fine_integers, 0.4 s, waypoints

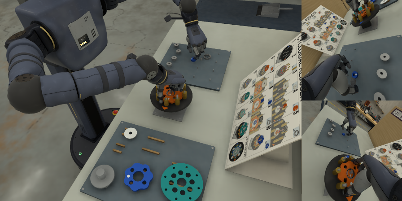R 525 -35 78, 1 0 -100, 30 95 0, 58, tips 14 -2 125, 16 97 126, 6 45 62, -10 43 56, -22 41 51. L 480 271 25, 0 0 -100, -75 66 0, 20, tips 16 -22 106, 17 -71 108, 6 -43 75, -10 -40 66, -21 -39 59. Base. Camera 830 -571 707, -41 55 -73, 85 51 -9
52471,-3482,7754,4807,30988,49,5788,1407,-160,12462,1609,9739,12638,643,4518,6235,-996,4307,5616,-2167,4148,5060,48020,27096,2494,-12932,28619,-10,2002,1634,-2226,10643,1680,-7112,10791,620,-4345,7473,-990,-4024,6647,-2138,-3927,5931,0,0,0

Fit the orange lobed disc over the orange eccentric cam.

52495,-3468,7974,4817,30965,96,4272,1607,842,12562,1512,8840,12738,645,4520,6227,-1008,4330,5605,-2096,4063,5124,47989,27088,2541,-12932,28614,-11,1981,1649,-2251,10697,1680,-7126,10797,621,-4347,7484,-993,-4031,6665,-2120,-3922,5927,15,1,2
